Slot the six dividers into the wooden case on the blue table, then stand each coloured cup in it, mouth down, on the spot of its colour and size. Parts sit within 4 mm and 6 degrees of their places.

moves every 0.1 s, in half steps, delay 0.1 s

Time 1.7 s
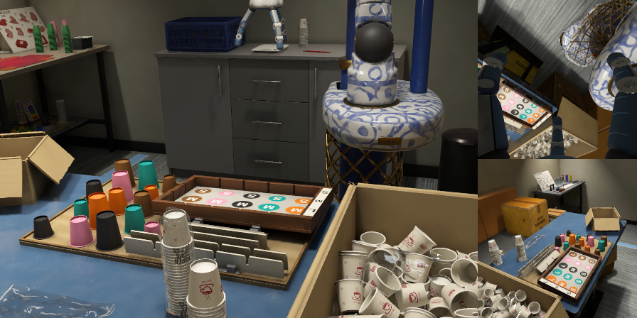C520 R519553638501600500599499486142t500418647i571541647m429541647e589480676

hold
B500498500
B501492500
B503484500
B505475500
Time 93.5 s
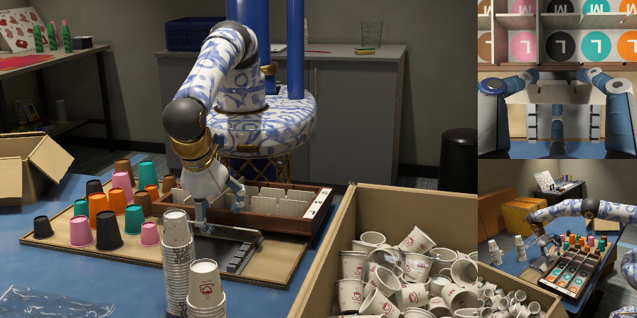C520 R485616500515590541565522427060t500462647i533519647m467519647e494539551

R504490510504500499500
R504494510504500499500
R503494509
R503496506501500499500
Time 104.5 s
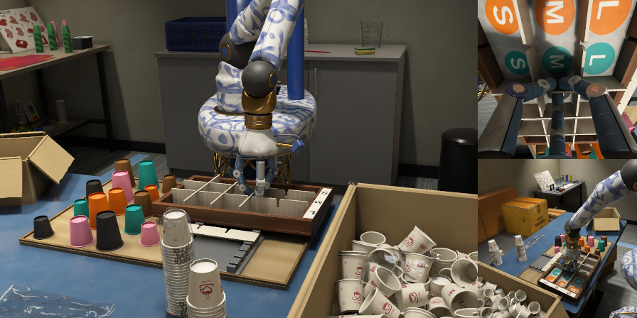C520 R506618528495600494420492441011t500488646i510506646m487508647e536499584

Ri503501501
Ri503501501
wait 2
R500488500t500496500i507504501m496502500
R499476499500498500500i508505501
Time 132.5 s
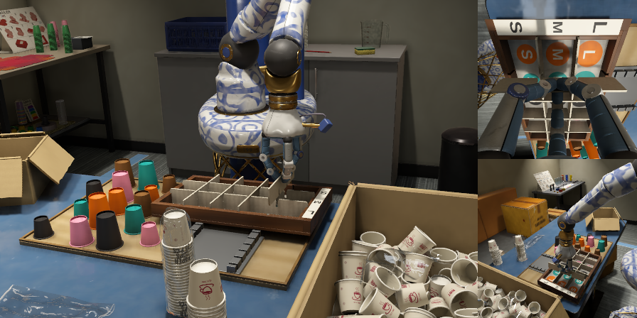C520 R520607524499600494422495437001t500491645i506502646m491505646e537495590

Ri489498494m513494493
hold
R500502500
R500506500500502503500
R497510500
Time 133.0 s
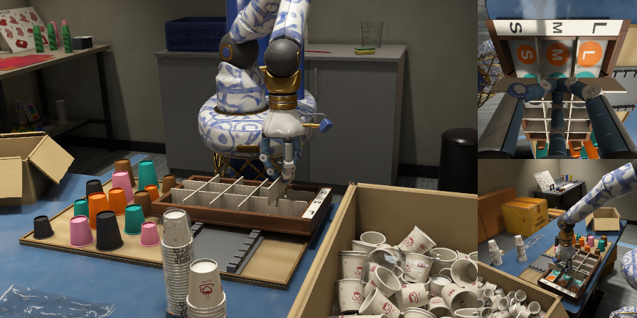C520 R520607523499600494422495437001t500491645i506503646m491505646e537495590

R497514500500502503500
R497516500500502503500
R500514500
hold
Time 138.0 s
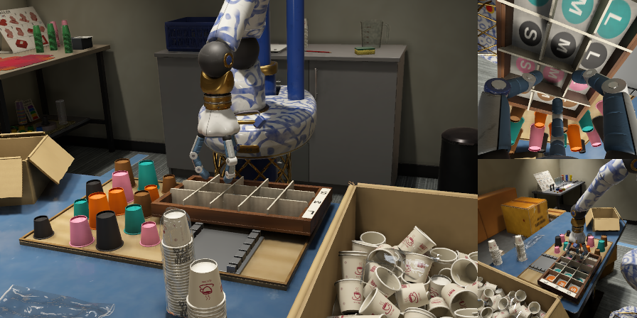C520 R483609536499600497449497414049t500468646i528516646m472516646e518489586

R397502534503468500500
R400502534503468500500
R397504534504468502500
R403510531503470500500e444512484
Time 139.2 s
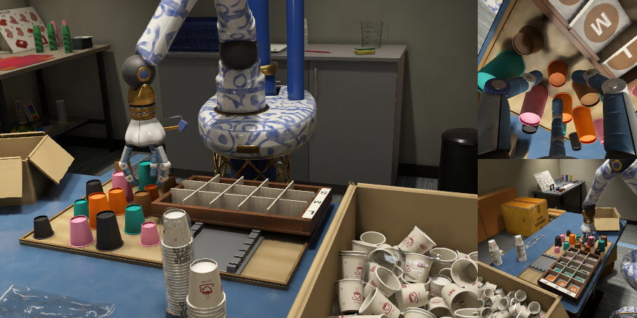C520 R444615549500600500485500401049t500468646i528516646m472516646e489492579

R500508500t500502500i498499500m501499500
R500518500t500505500i496498500m503498500
R500522500
R500520500t500505500i496498500m503498500
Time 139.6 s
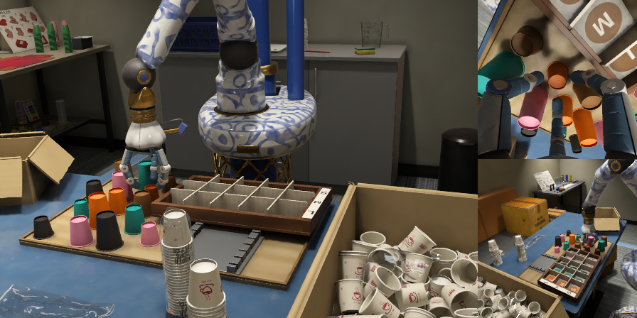C520 R444618548500600500485500401044t500471646i526515646m473515646e488493578

R499512501t500505500i496498500m503498500
R500504500t500505500i496498500m503498500
Rt500505500i496498500m503498500
Rt500505500i496498500m503498500
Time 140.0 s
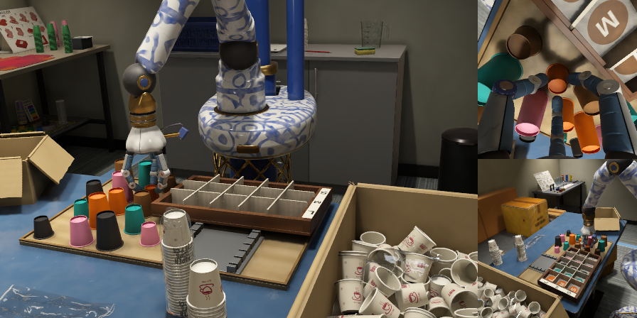C520 R444620549500600500485500401034t500477646i522512646m477513646e487495576

Rt500505500i496498500m503498500
Rt500505500i496498500m503498500
Rt500505500i496498500m503498500
Rt500501500i499499500m501500500
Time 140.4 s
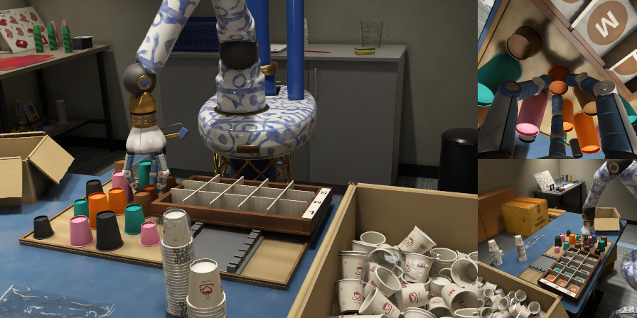C520 R444620549500600500485500401026t500482647i518511647m479512646e487495577

R500498500t500502498i496497497m504498498
R500490500t500502498i496497497
R500476500t500505498i495497498m505497498
R507454499
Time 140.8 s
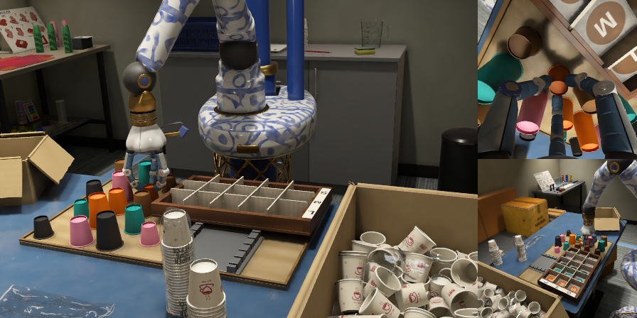C520 R444618548500600500485500401024t500482646i517510646m480511646e488493578

R521438496t500504499
R551436493i495497498
R575446490500500500500
R594464486499500501500e560472540
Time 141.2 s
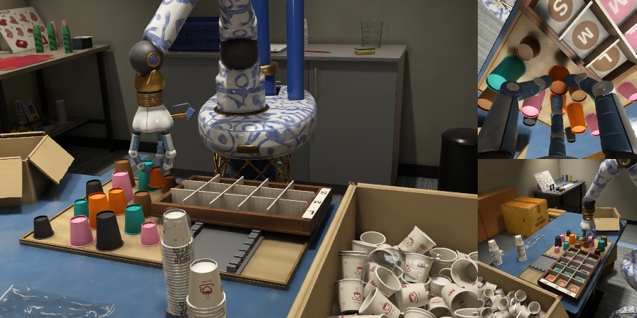C520 R451607547500600499485499401024t500483646i517510647m480511646e494488584

R602480486e556480533
R607492485497500500500e550486527
R607498485
R605500484497498500500
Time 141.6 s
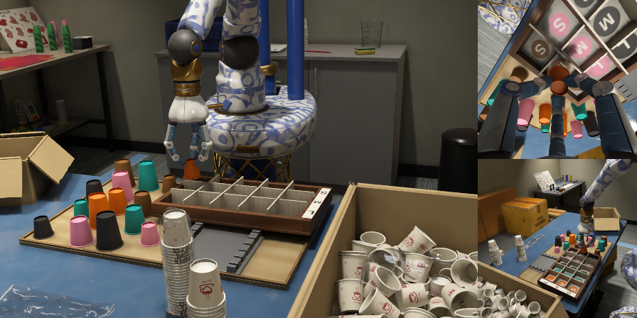C520 R472603545499600497485497401023t500483646i517510646m481511646e505483592

R607500485
R605498486497500500500
R607498485496500498500
R605498486
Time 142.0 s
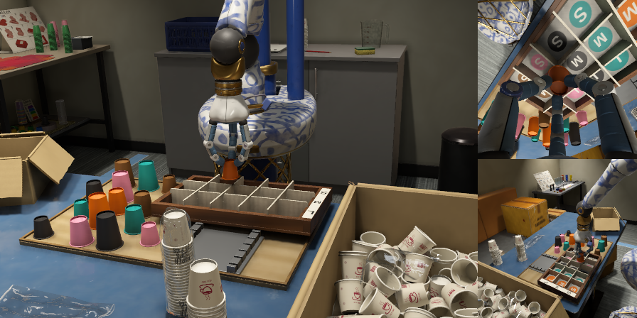C520 R495603542498600496485496401023t500483646i517510646m481511646e514482596

R607498485
R607500485497500500500
R604502485e551514510
R592506487496500498500e548516507
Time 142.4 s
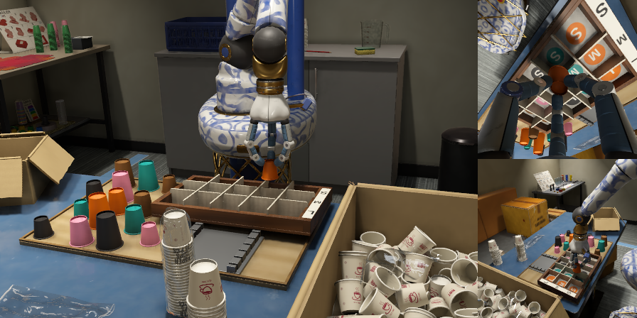C520 R519603538498600494486494401023t500483646i516510646m481511646e526484600

R578508490
R554512493
R530512497
R511508498
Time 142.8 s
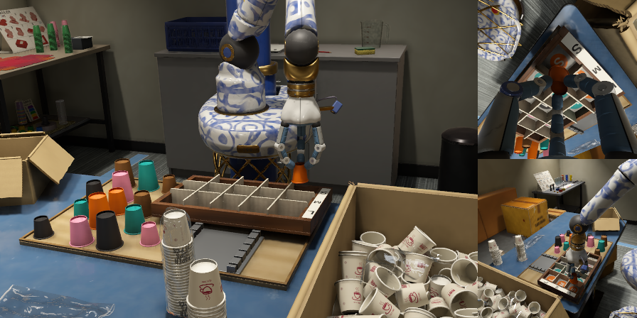C520 R531605536498600493486493401022t500483646i516510646m481511646e532486600

hold
hold
hold
R499506501
R500514503503500500500
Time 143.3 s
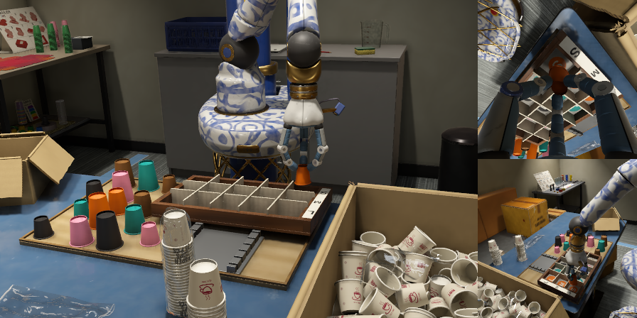C520 R532606536499600493486493401022t500483646i516510646m481511646e533487599

R501526501
R501532499
R497536497
R497534497
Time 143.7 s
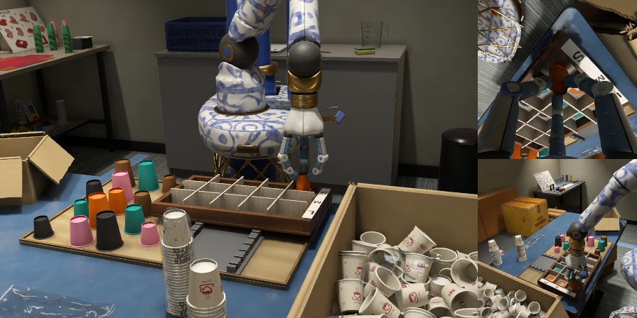C520 R532611536498600494486494401022t500483646i516510646m481511646e534489596

R499528499t500503499i497497499m502498499
R500520500
R500512500
hold
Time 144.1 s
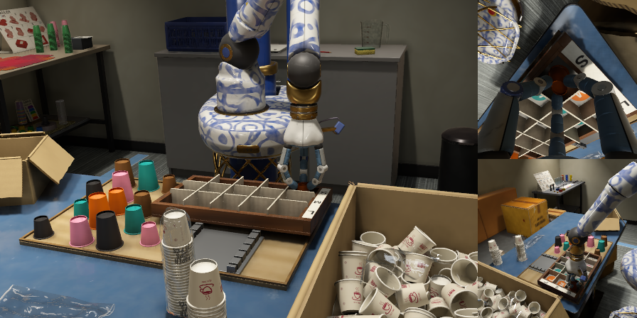C520 R532617536498600494486494401022t500484646i516509646m481510646e535492592

hold
Ri498498499
Rt500501500i499499500m501500500
Rt500499500i501500500m499500500
Rt500498500i501501500m499501500
Rt500498500i502501500m498501500
Rt500497500i502501500m498502500
Ri503502500m497502500
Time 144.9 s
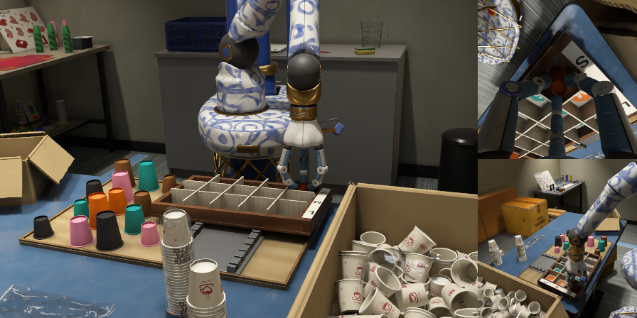C520 R532617536499600494486494401025t500481647i518510647m479511646e535492592

Ri502501500
Rt500497500m499501500
Rt500497500i501501500m501500500
Rm502499501
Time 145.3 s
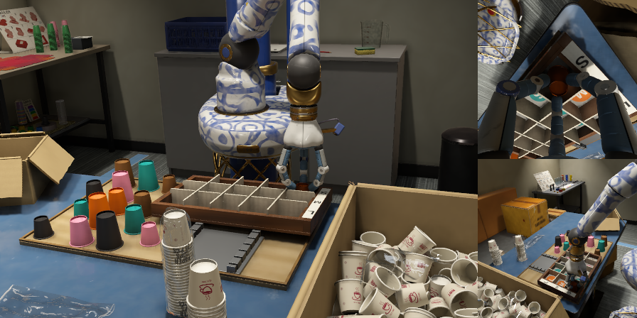C520 R532617536499600494486494401031t500478647i520511647m477513646e535492592

hold
hold
R499486501t500494500i505503500m496503500
R494474503t500491500i507504500m493504500
R469466502i507504500
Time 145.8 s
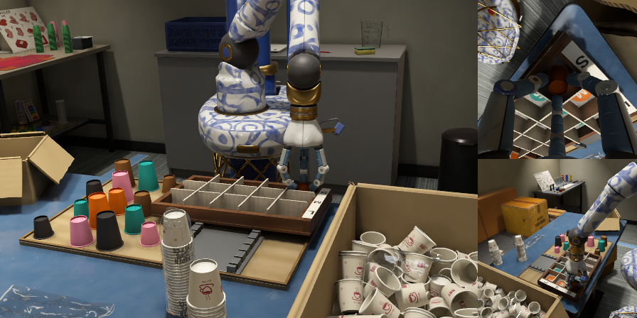C520 R532616536499600494486494401033t500476647i521512647m479512647e535492593

R436466499500498500500
R407474497501492501500
R393486497501488501500
R386492495501486501500e445492480
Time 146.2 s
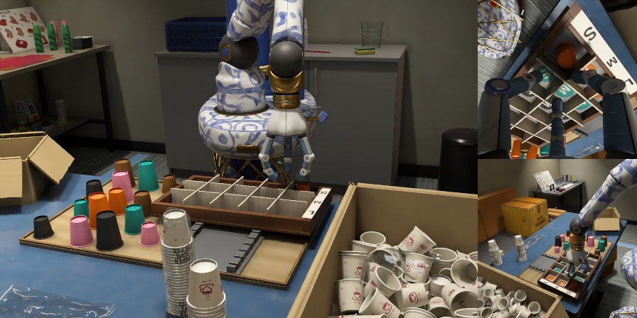C520 R520610536499600494488494401048t500468647i528516647m472516647e527487594

R383494495503484500500e446496477
R386496495503484500500e447500476
R384496496501484501500
R384496496501482501500
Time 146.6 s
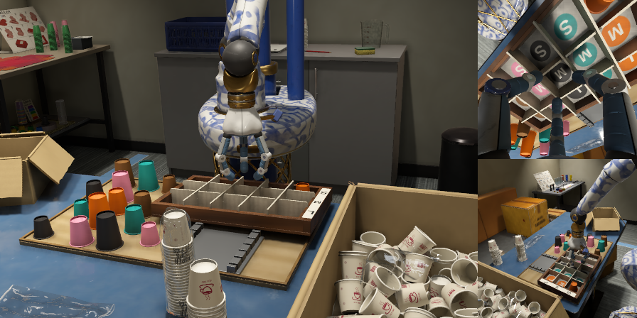C520 R496608535500600495499495400048t500468647i528516647m472516647e515486589

R384496496501482501500
R384496496501484501500
R384496496503484500500
R384496496504482502500
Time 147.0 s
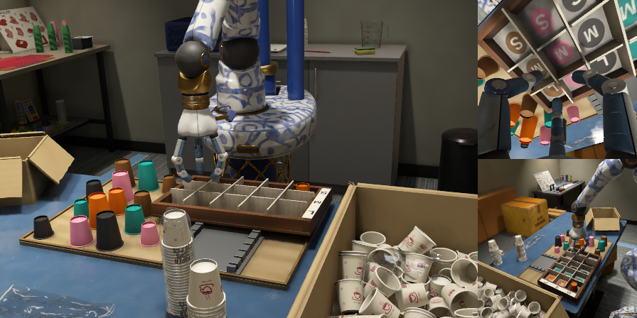C520 R472608534500600496512496401048t500468647i528516647m472516647e503487585

R384496496501482501500e446522474
R386496495501484501500
R384496496501484501500
R384496496501484501500
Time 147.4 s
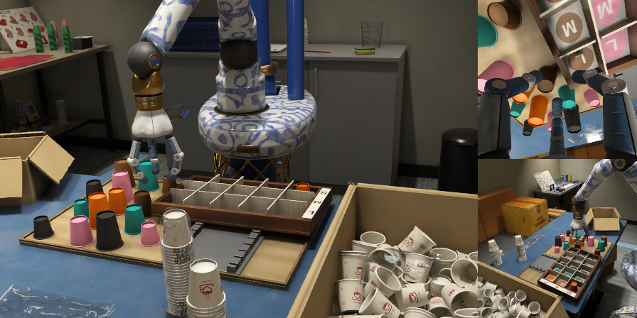C520 R448607533501600498524498403048t500468647i528516647m472516647e490492579

R384496496501484501500
R387502496501484501500
R391510495501484501500
R404526497499488501500
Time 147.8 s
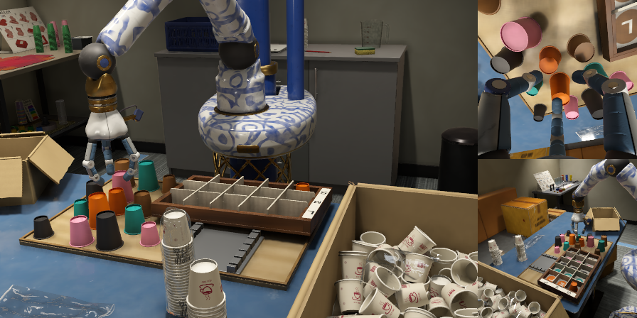C520 R424606532501600500536500407048t500468647i528516647m472516647e476499575

R424538498499492501500
R455540499e469540482
R482532498
R496518498
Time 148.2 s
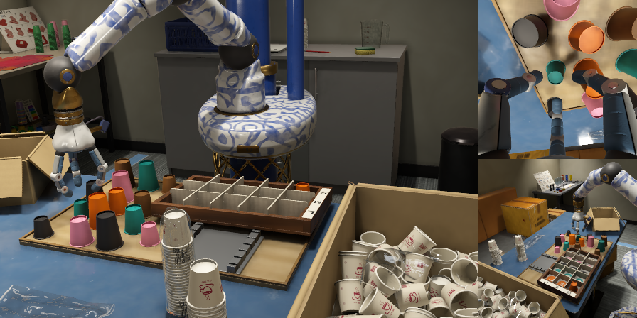C520 R407614531501600500542500409048t500468647i528516647m472516647e464510571

hold
hold
hold
hold
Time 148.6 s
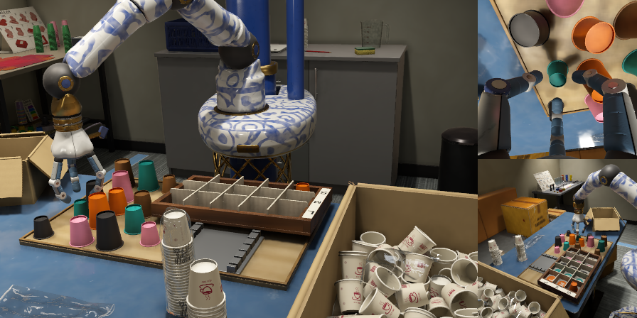C520 R407615531500600500542500409048t500468647i528516647m472516647e464511571

hold
R500504500t500505500i496497500m505497500
R500508500
R500516500t500505500i496497500
R500520500t500505500i496498500m505497500
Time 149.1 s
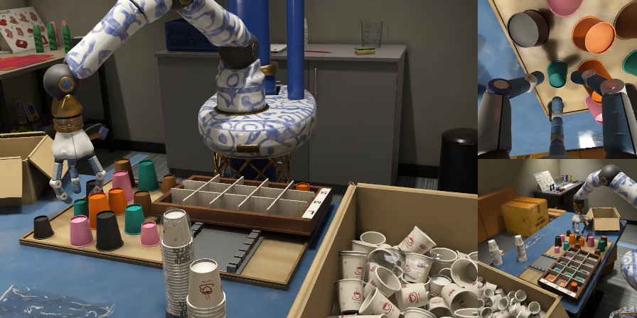C520 R407616531500600500542500409040t500472647i525514647m476514647e463511570

R500518500t500505500i496498500m505497500
R500512500t500505500i496498500m505497500
Rt500505500i496498500m505497500
Rt500505500i496498500m505497500
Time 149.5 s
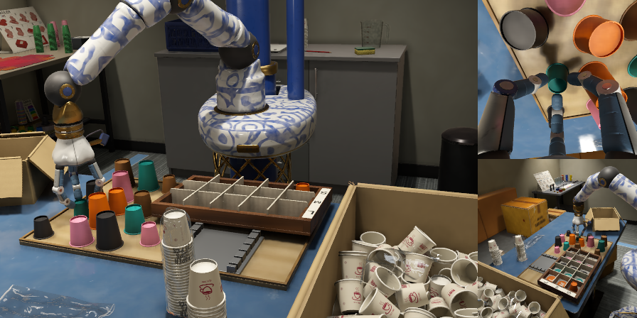C520 R407620531500600500542500409031t500477647i521512647m480511647e463513570

Rt500505500i496498500m505497500
Rt500502499i498499499m503499498
R500498500t500503498i495497498m505497497
R500490500
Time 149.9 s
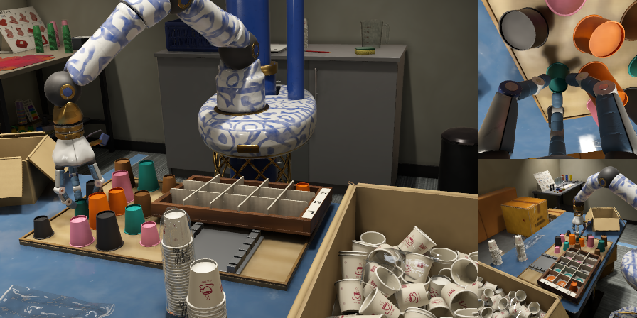C520 R407620531500600500542500409025t500480647i519511647m483510648e463513570

R500474500
R503450500m504498498
R510428502500502500500
R532418502500508500500
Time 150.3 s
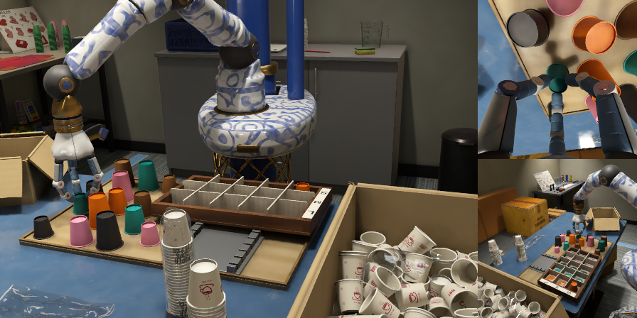C520 R407614531500600500542500409024t500480646i519511647m483509647e464510571

R558420506500514500500
R583442507500518500500
R600468510499522499500
R607490509499524499500e571458523
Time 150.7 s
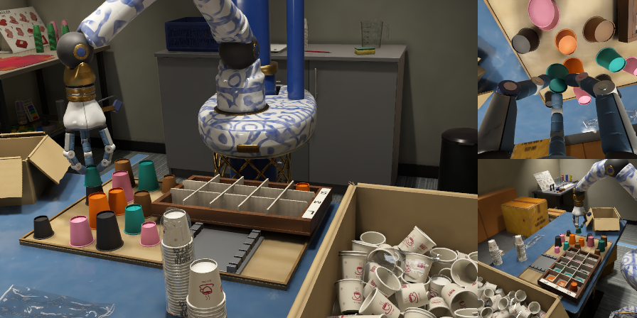C520 R420598533500600499532499405024t500480646i518511647m483509646e478495579

R610500509499524499500e570464522
R611504511499524499500e566468523
R611506511499524499500
R611506511499524499500
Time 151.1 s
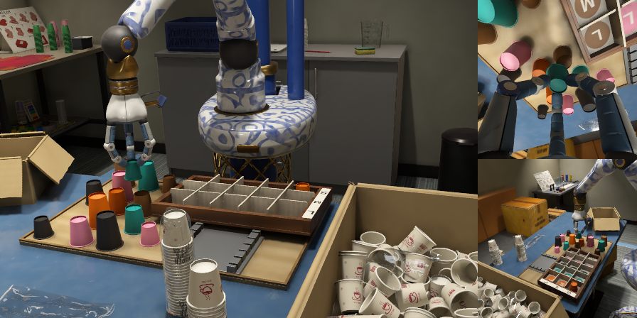C520 R440598534499600497517497401024t500480646i518511647m483509646e489489582

R609506510499524499500
R611506511497524497500
R609506510497524497500
R609506510500524497500
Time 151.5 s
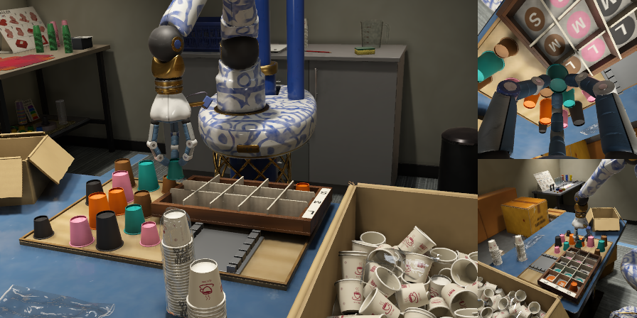C520 R467600537499600495497495400023t500480646i518510647m484509646e503483591

R610506509500524497500
R611506511499524499500
R611506511496524498500e550494530
R611506511496524498500e553498527
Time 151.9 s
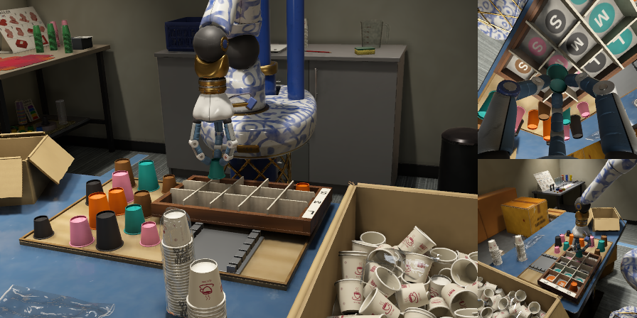C520 R487601539499600495482495402023t500481646i518510647m484509646e510481595

R609508510499522499500
R597512510500516497500
R582514508500510497500
R556514505
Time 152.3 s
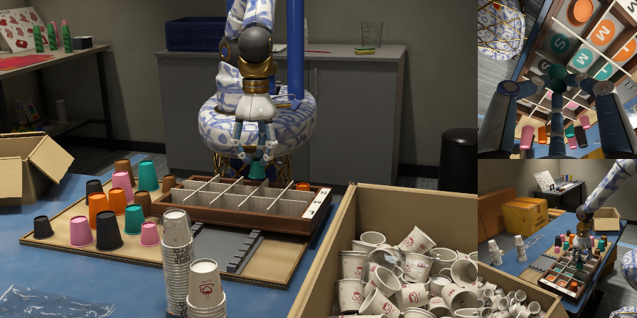C520 R509603541498600493467493406023t500481646i518510647m484509646e521482600

R534514504
R513510502
Ri497497498m503499499
R500500500
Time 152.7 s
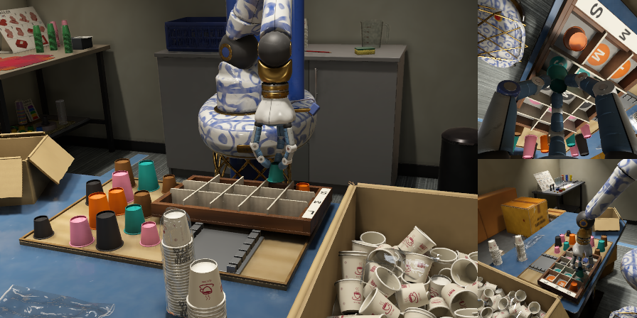C520 R517606542499600493465493407023t500481646i518510647m484509646e524483600

hold
hold
R499506499499500499500
R497514497496500498500
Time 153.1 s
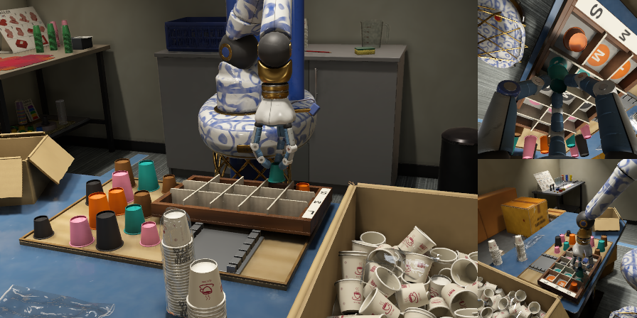C520 R517606542499600493465493407023t500481646i518509646m484509646e524483600

R496524496
R497532497
R499536499
R500534497
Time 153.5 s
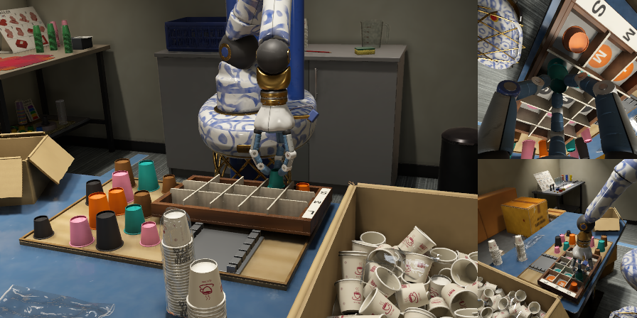C520 R517611541499600491465492407023t500481646i518509646m484509646e525485597

R499528499
R499520499
R500510500m502498499
hold
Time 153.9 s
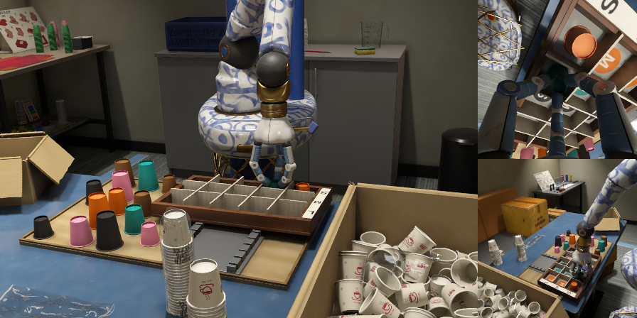C520 R516617541499600491465492407023t500481646i518509646m484509646e525488592

hold
Ri498499499
Rt500501500i499500500m501500500
Rt500499500i501500500m500501500
Rt500498500i501500500m499501500
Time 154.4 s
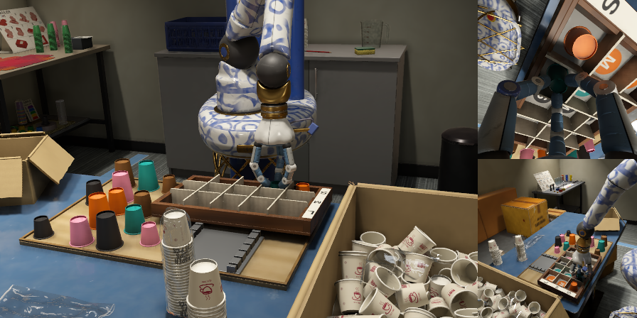C520 R517617541499600491465492407025t500480646i519510646m483509646e525488592

Rt500498500i502501500m498501500
Rt500498500
hold
Rm498501500
Rt500499500
Rm498501500
Rm499501500
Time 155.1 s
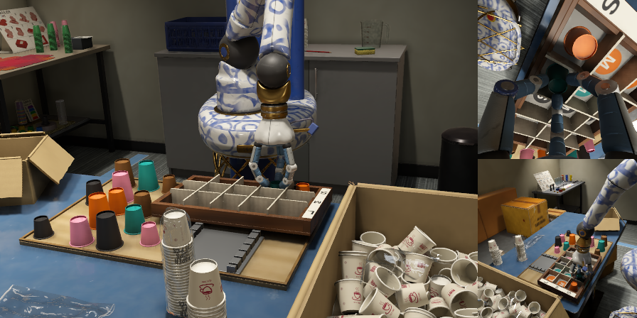C520 R517617541499600491465492407030t500477646i520511646m480511646e525488592

R500498500t500497500i502502500m497502500
R500488500t500491500i507505500m493505500
R496478501m493505500
R473468498
R447466490501500499500
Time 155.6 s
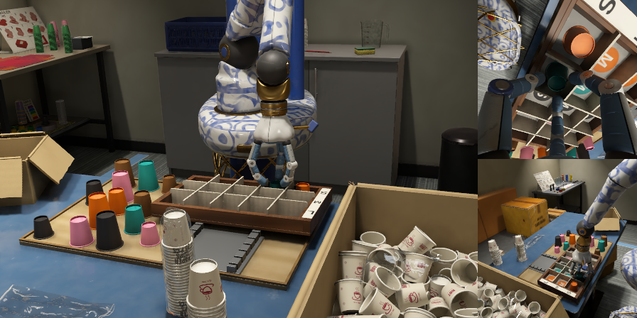C520 R516615541500600491465492407043t500470646i525514646m475515646e525486593

R419474480
R400484476503500500500e463502478
R392492475
R392494475501500501500
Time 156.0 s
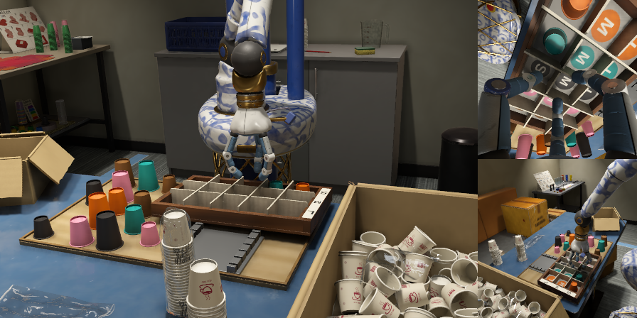C520 R501609538500600492465493407048t500468646i527516646m473516646e517485592

R392496475501500501500
R393496474503500500500
R393496474503500500500
R392496475
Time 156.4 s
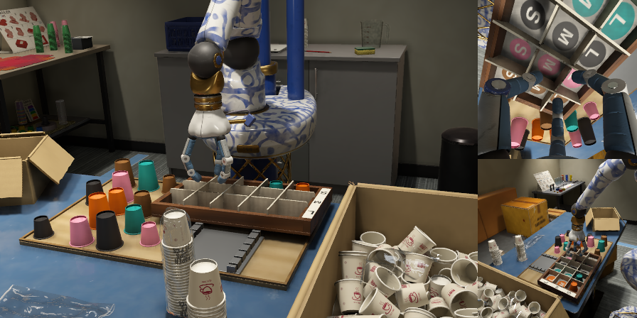C520 R479608532501600494465494406048t500468646i527516646m473516646e507488585

R393496477501500501500
R395496475e457532463
R393496474501500501500
R393494474501500501500
